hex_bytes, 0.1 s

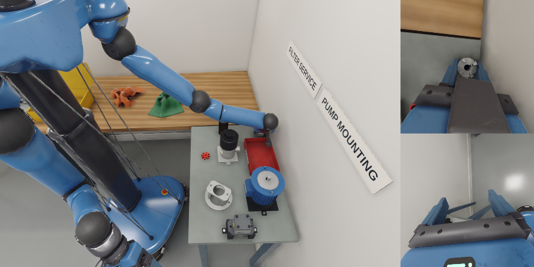R -173 673 49, 49 77 -42, -87 48 -13, 94. L 298 814 719, 9 85 52, 99 -5 -10, 43. Base. Camera 836, -3 75 66, 100 4 0

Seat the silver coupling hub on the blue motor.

80080080080080080000081C7B87957E2807828A558088057FF
